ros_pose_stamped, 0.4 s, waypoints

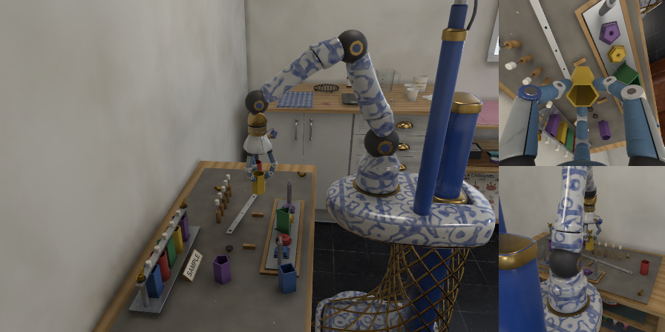R 462 115 1065, 1 0 -100, -52 85 -1, 36, tips 0 -25 146, 23 13 146, -22 13 146. Base. Camera 271 1263 1681, 17 -88 -45, -98 -17 -4
pose: {position: {x: 0.4617, y: 0.1150, z: 1.0651}, orientation: {x: -0.272, y: 0.962, z: -0.003, w: 0.005}}
gripper: {position: 0.0356}
thumb: {thumb_x: 0.0000, thumb_y: -0.0249, thumb_z: 0.1460}
index: {index_x: 0.0230, index_y: 0.0130, index_z: 0.1459}
middle: {middle_x: -0.0224, middle_y: 0.0134, middle_z: 0.1461}
base: {forward: 0.0000, left: 0.0000, turn_left: 0.000}

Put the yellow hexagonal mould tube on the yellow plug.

pose: {position: {x: 0.3771, y: 0.1386, z: 1.0390}, orientation: {x: -0.262, y: 0.965, z: -0.001, w: 0.001}}
gripper: {position: 0.0207}
thumb: {thumb_x: 0.0000, thumb_y: -0.0041, thumb_z: 0.1362}
index: {index_x: -0.0022, index_y: -0.0018, index_z: 0.1319}
middle: {middle_x: 0.0043, middle_y: -0.0028, middle_z: 0.1312}
